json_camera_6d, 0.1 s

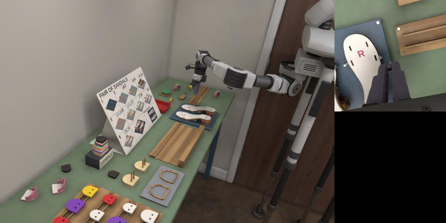R 177 -121 1668, -12 88 47, 38 -39 84, 8. Base. Camera 761, 11 -88 -47
{"arm": {"position": [0.177, -0.121, 1.668], "rotation": [-0.916, -0.279, 0.289, 0.383, -0.392, 0.837], "gripper": 0.008}, "base": [0.000, 0.000, 0.000]}

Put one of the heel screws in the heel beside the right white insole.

{"arm": {"position": [0.213, -0.097, 1.633], "rotation": [-0.917, -0.272, 0.293, 0.383, -0.393, 0.836], "gripper": 0.005}, "base": [0.000, 0.000, 0.000]}
